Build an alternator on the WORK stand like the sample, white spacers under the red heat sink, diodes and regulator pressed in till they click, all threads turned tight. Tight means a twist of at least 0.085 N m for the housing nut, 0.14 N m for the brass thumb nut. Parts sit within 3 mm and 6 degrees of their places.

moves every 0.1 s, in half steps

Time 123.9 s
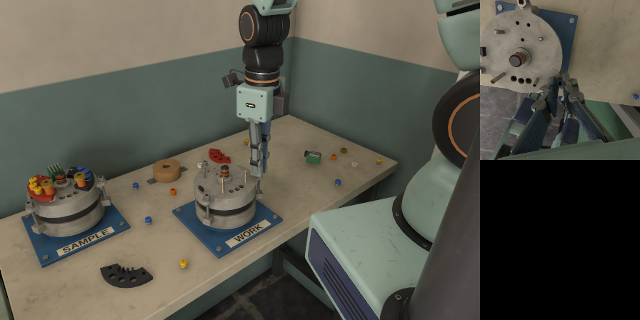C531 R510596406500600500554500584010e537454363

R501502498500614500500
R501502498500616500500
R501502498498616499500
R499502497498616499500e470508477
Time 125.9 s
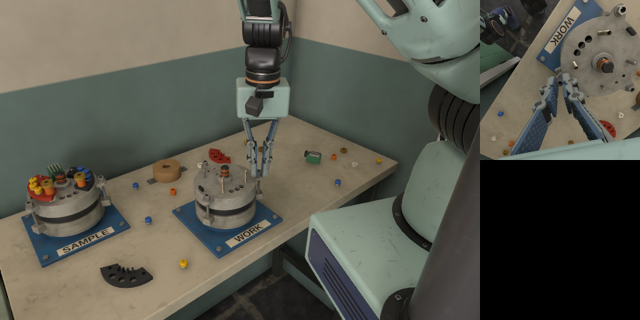C531 R511596406501600500400501501010e503470338

hold
hold
hold
R498500499500500500510
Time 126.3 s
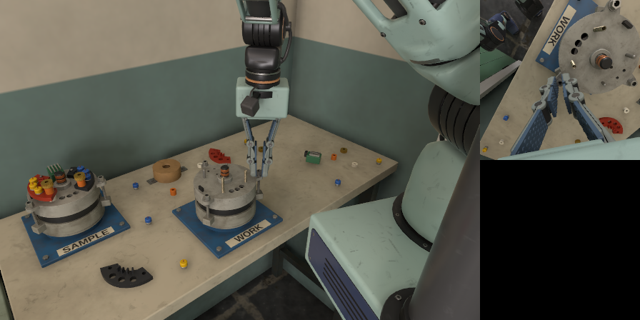C531 R511596406501600500400501505010e502471338

R498500499500500500508
hold
hold
R502500501500478500500e502500504
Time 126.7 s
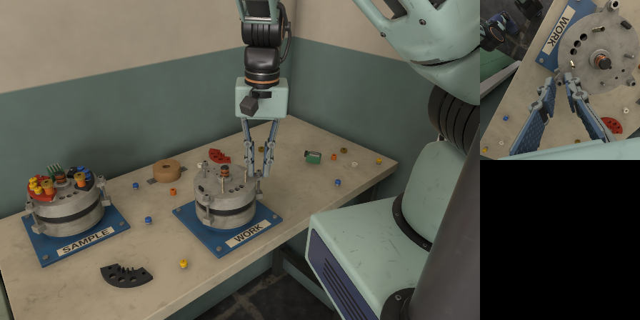C531 R511596406501600500400501504018e502471338

R502500501500442500500
R500500500500412500500
R500500500500394500500
R500500500500388500500
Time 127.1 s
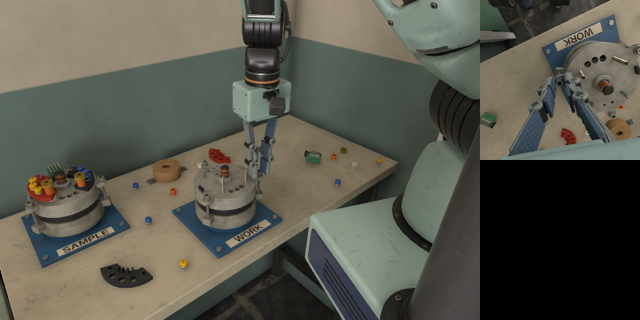C531 R511597406501600500420500440018e507467341

R500500500500386500500
R500500500500386500500
R500498500500386500500
R500498500500386500500
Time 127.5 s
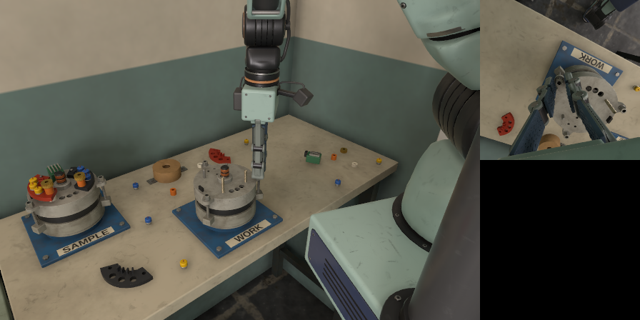C531 R511596406501600500492500400018e516461347

R500500500500384500500
R500500500500384500500
R502500501500384500500e531488522
R500500500499386502500
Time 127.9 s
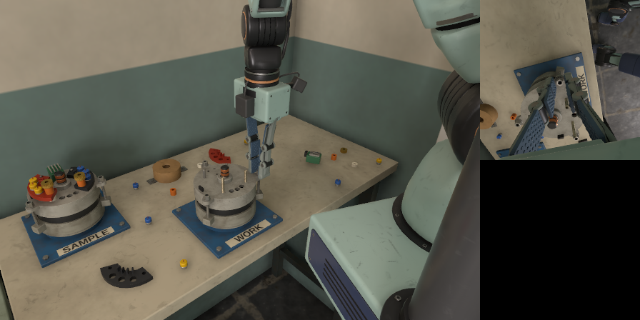C531 R511597406501600500571499430018e524457352

R500500500499386502500
R500500500500386500500
R501500498500384500500
R500500500500386500500
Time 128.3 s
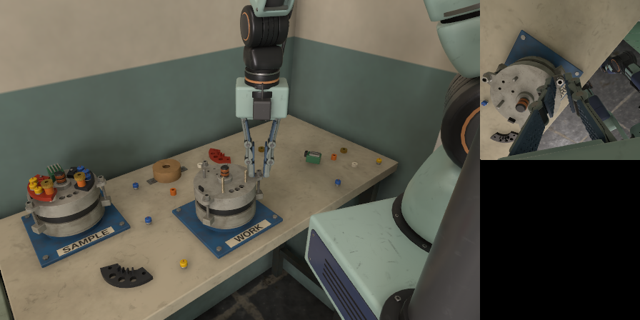C531 R510597406500600500600500508018e530455357

R502500501500384500500
R500500500500384500500
R500500500500386500500
R500500500500386500500
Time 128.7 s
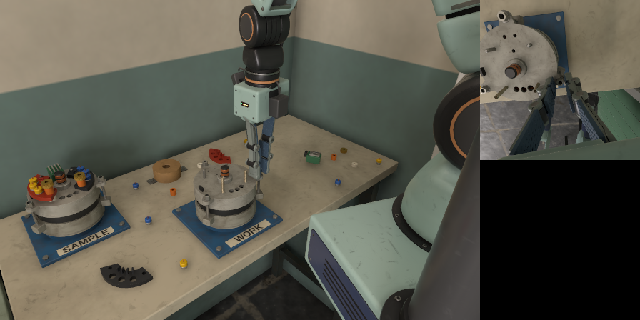C531 R510597406500600500560500580018e536454362

R500500500500384500500e517498515
R500500500500384500500
R500500500500386500500
R502500501500384500500
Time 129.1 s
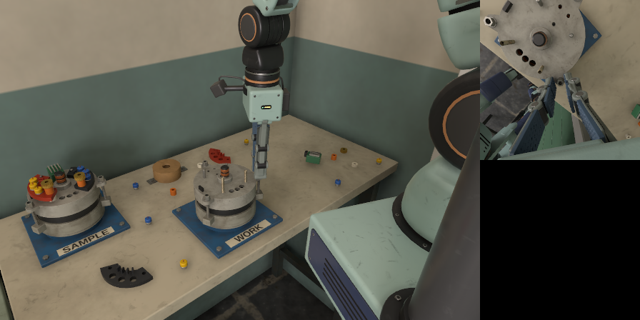C531 R510597406500600500477500597018e540454365

R500500500500386500500
R500500500500386500500
R500500500500384500500
R500500500500390500500
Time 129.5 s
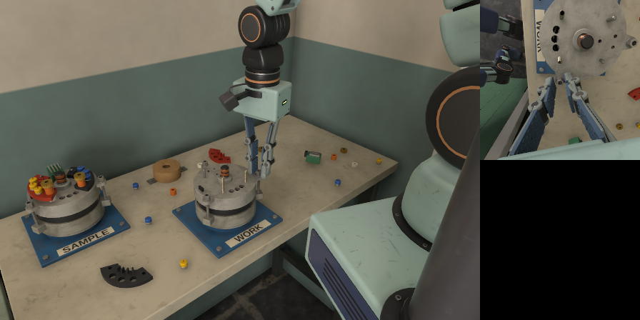C531 R510596406500600499412500547018e546454369

R500500500500400500500
R500500500500426500482
R500500500500464500500
hold
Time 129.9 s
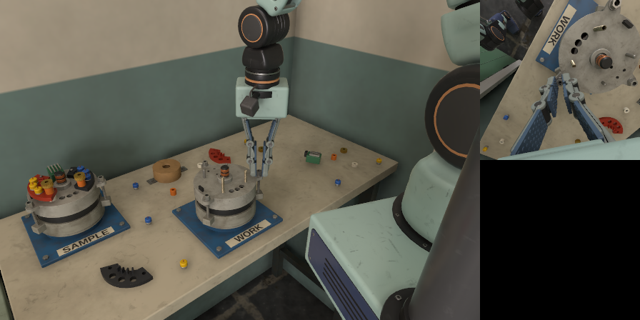C531 R510596406500600499400500505011e549454372

hold
hold
hold
R501500498500522500500
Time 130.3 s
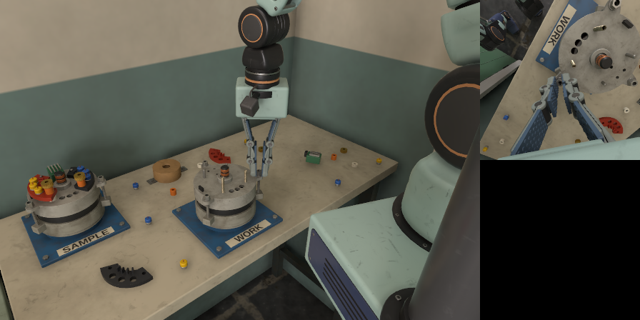C531 R510596406500600499400500507010e549454372

R501500498500558500500
R501502498500588500500
R501502498500606500500e472498480
R501502498498612499500
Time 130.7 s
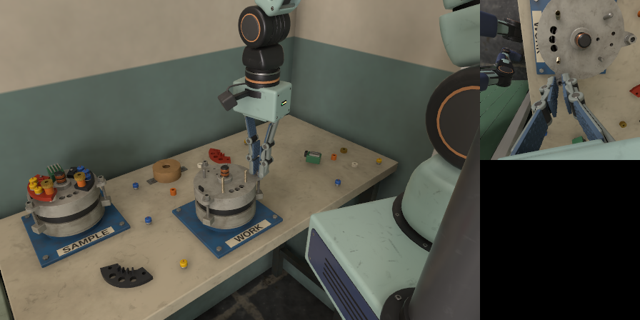C531 R510597406500600500427500568010e545454369

R501502498498614499500
R501502498500616500500
R501502498500616500500
R501502498500614500500
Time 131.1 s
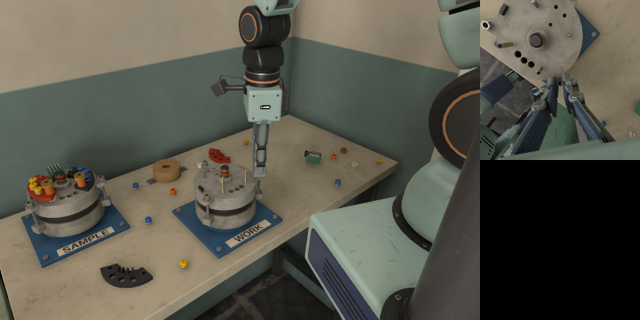C531 R510597406500600500503500600010e541454365

R501502498498614499500
R501500498498616499500e470504479
R501500498500616500500
R501500498500616500500
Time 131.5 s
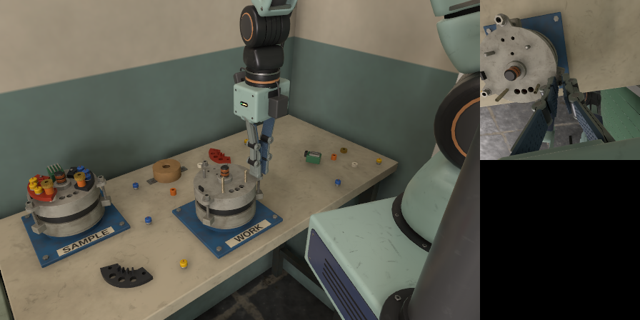C531 R510597406500600500578500563010e535454361

R501500498498614499500
R499500497498616499500
R499500497500616500500
R499500497500614500500e467508477
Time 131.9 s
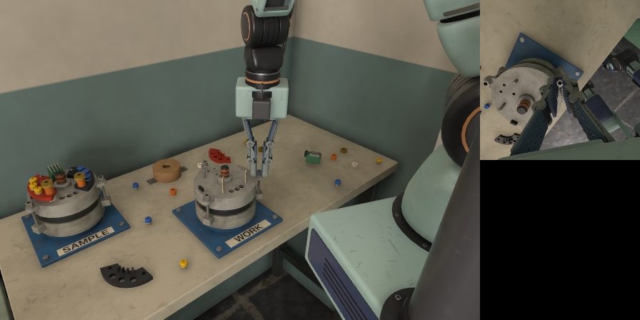C531 R511597406500600500598500482010e530455357

R499500497500616500500
R499500497498614499500
R499500497498614499500
R499500497500614500500
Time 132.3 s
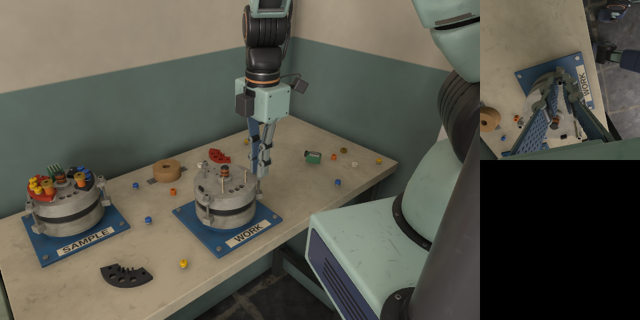C531 R511597406501600500550500414010e523457352

R499500497500614500500
R499500497500614500500e459522472
R499500497498614499500
R499500497498614499500
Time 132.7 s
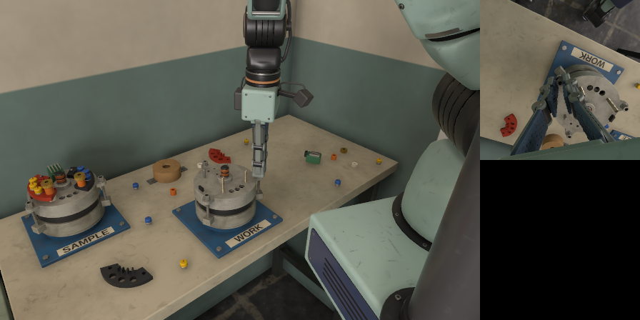C531 R511597406501600500468500405010e515461347

R499500497500616500500
R499500497500616500500
R498500499498616499500
R498500499498612499500
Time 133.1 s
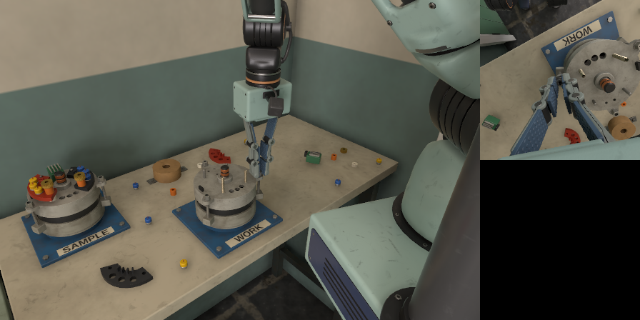C531 R511597406500600500407500462010e507467341

R498500499498600499500e460536473
R498500499500574500500
R498500499500536500500
hold
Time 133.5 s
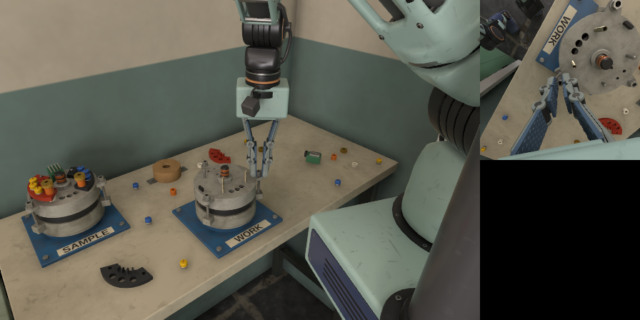C531 R511597406501600500400501504011e501472337

hold
R498500499500502500510
R498500499500502500507
hold
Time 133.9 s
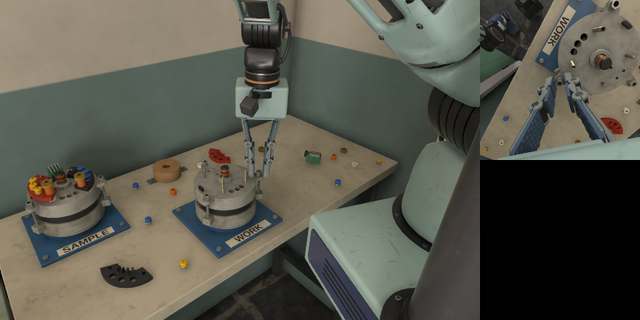C531 R511597406501600500400501505018e501472337

hold
R502500501500492500500
R500500500500460500500
R500500500500428500500
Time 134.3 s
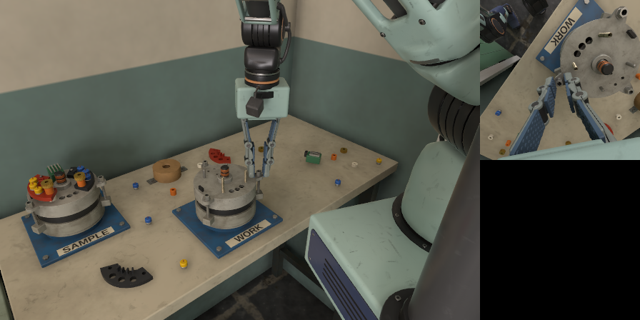C531 R511597406501600500401501486018e502471338

R502500501500410500500
R502500501500408500500
R500500500500408500500
R500500500500412500482
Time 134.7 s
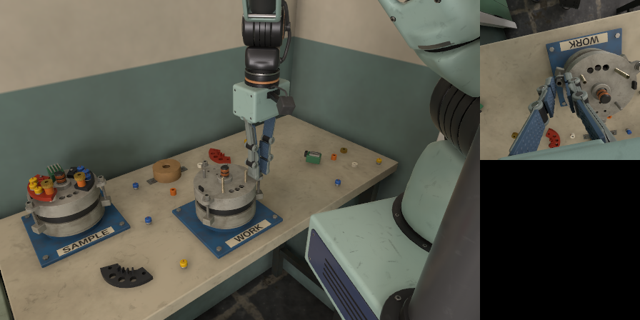C531 R511597406501600500432500426018e509465343

R500498500500446500500
R500498500500482500500
hold
hold
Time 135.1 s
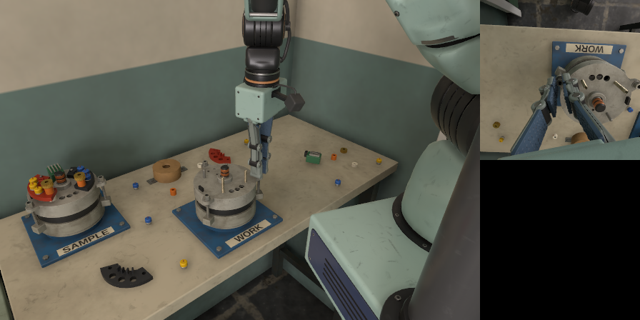C531 R511597406501600500445500416011e512463345

hold
R498500499500506500500
R498500499500532500500
R498500499500556500500
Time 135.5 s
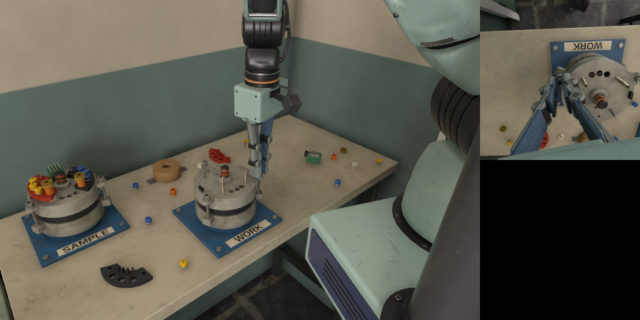C531 R511597406501600500434501425011e511464344

R499500497500544500500
hold
hold
R499500497500502500510
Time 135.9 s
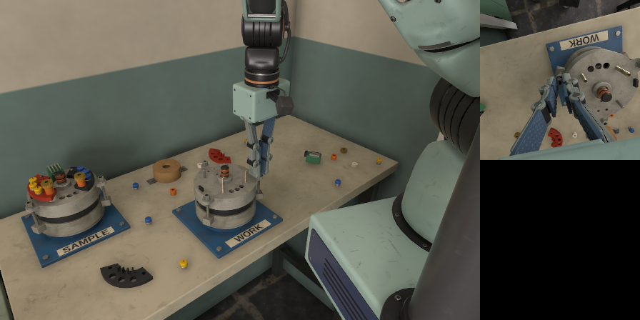C531 R511597406501600500425501434011e509465343

R499500497500502500507
hold
hold
hold
hold
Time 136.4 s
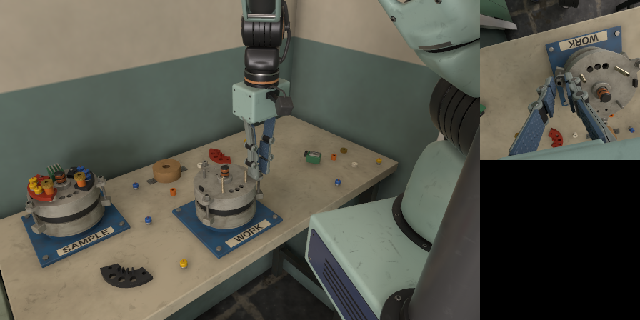C531 R511597406501600500424501435019e509465342

R500488500e500498493
R500472500500498500500e508492484
R492454502500492500500
R481448507500482500500
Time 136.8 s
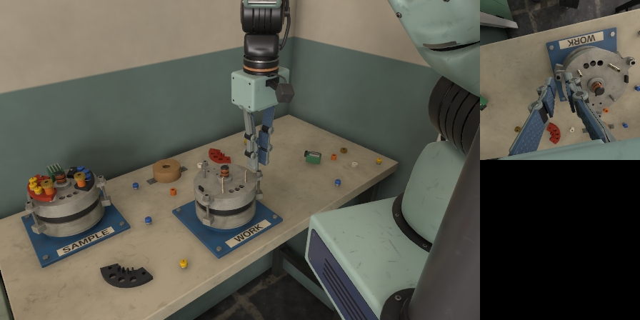C531 R509589406501600500427501432019e511463339

R464464513500456500500
R449486518498432499500
R441498520498424499500
R440500521500422500500
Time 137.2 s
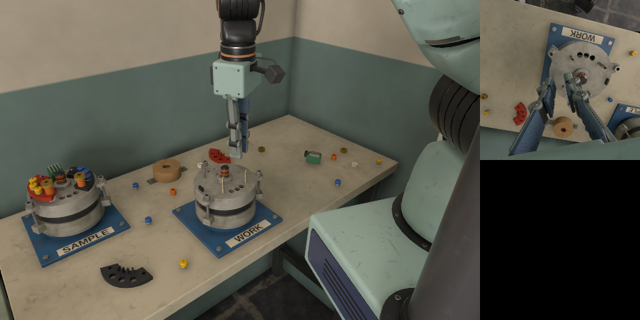C531 R498586410502600500468500405019e513462341

R441504520501420503500
R441510520499420502500
R442514521500422500500
R443516519502426501500
